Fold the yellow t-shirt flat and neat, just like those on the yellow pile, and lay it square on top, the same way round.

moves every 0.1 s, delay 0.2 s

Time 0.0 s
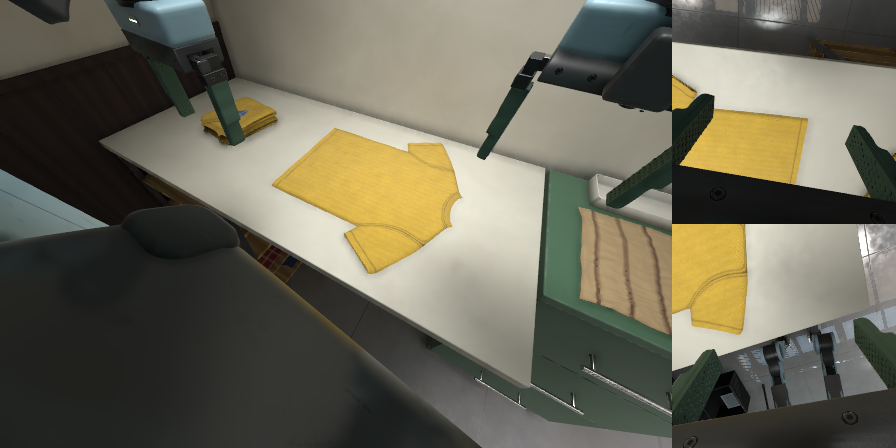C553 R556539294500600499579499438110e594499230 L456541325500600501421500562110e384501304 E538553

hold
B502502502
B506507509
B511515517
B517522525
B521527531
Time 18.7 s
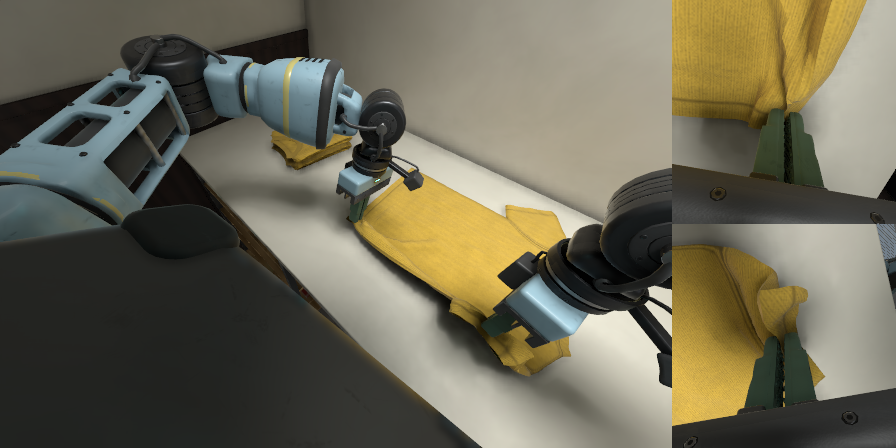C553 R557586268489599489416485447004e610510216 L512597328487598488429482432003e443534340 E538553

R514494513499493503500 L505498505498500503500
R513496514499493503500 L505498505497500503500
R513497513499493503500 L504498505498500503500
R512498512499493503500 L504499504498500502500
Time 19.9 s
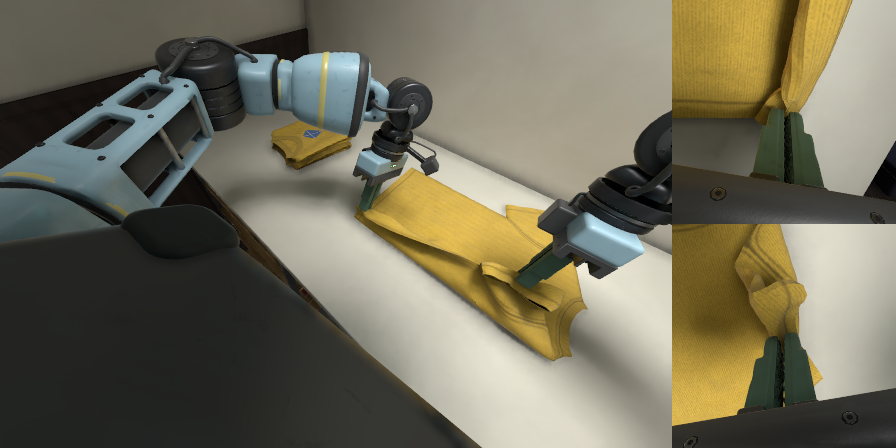C553 R573581283479596481438472427004e609517221 L517595334477595477432468434003e454535339 E538553

hold
hold
hold
hold
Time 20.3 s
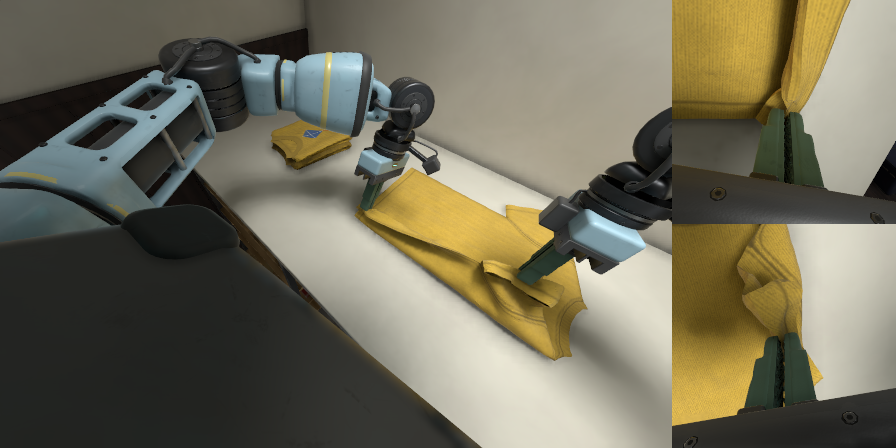C553 R574581284479596480439471426004e609518222 L518595334477595477432467434003e455535339 E538553

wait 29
R503500503499498501500 L501499501499500501500
R507501507499496502500 L502498503498500502500
R509502510499495502500 L503498504498500502500
R510504510499495503500 L503499503498500502500
R510506510500494503500 L503501503498500503500
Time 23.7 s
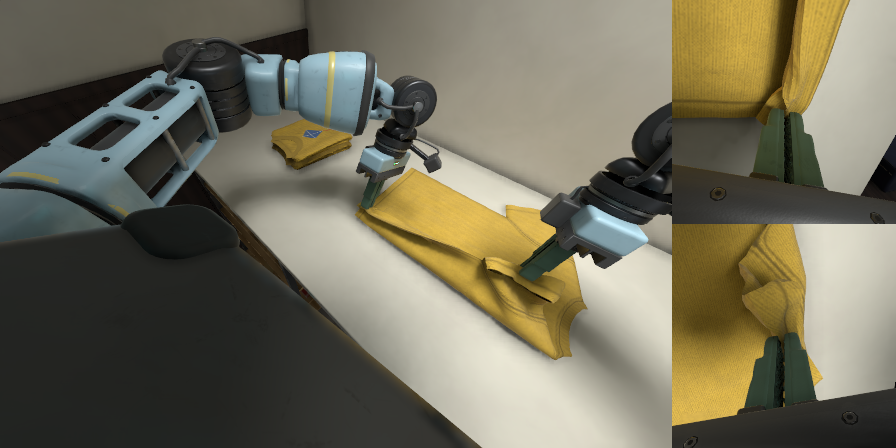C553 R576582286478595478443470424004e608519223 L519594335475594475433465435003e456535339 E538553

R511507510500493503500 L504502504498500503500
R511509511500493504500 L504503504498500503500
R511511511500493504500 L503504504497500503500
R509512510500492504500 L503504503497500503500
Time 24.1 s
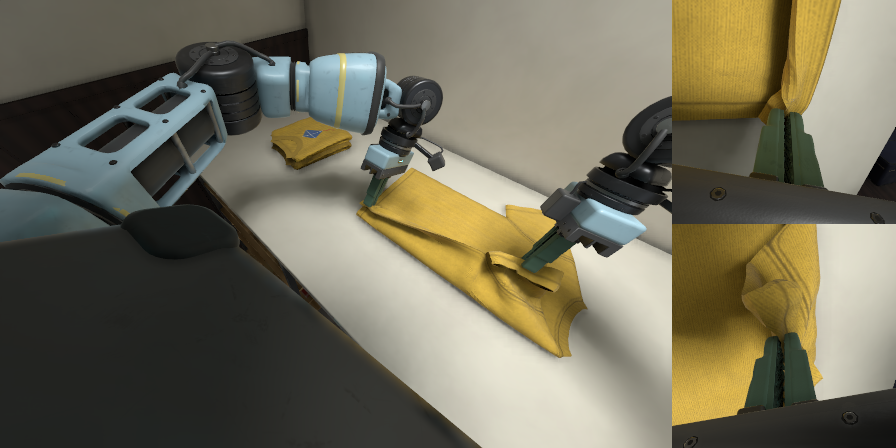C553 R581584290475594476452466419004e607523228 L520594336472592473434461436003e460535338 E538553

R509512509499492504500 L504504503497500503500
R508514508500493505500 L503504503497500503500
R507515506500493505500 L502504502498500503500
R506515505500493504500 L502504502498500502500
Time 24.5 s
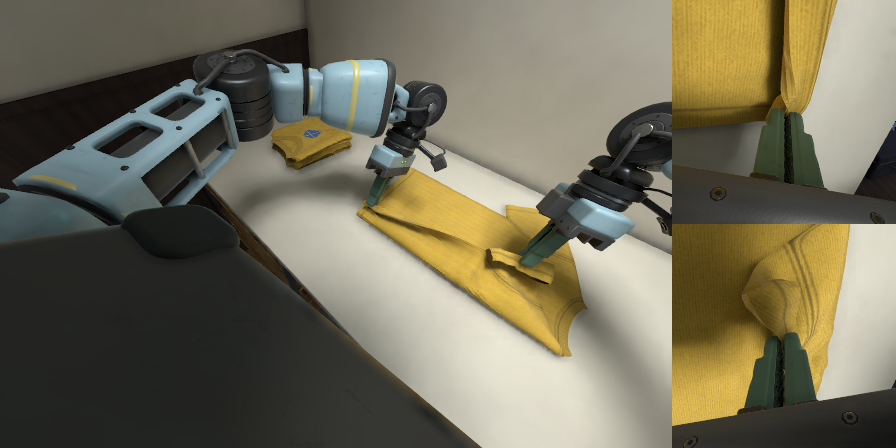C553 R585589295472592472464463415004e603529233 L522596338467589468436454438003e465537337 E538553

R504514504500493504500 L502505502498501502500
R503513503500494504500 L501505501498500503500
R502512502500495503500 L500504500498500503500
R501511501500495503500 L500504500498500502500
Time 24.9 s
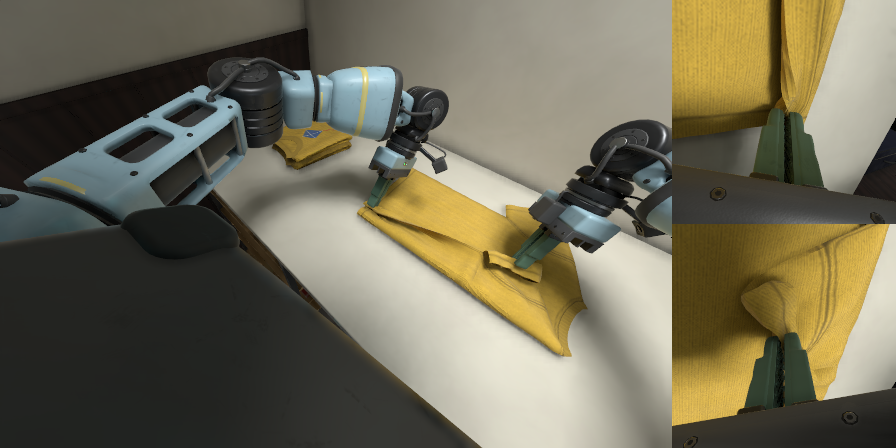C553 R587596297468590469475461411004e600535237 L523598339464587466438450440003e469539335 E538553

R501509500500496502500 L500503500498500501500
R500505500500498501500 L500502500
hold
L500500500
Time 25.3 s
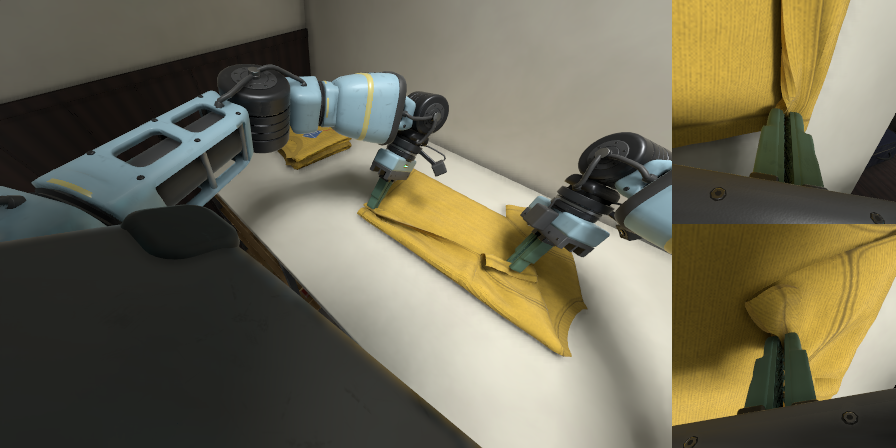C553 R588600297467588467482460410004e598539239 L523599339462585463439447441003e472541334 E538553

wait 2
R499498499
R497496497500499501500 L499499499
R495495496
R494495496 L499499499
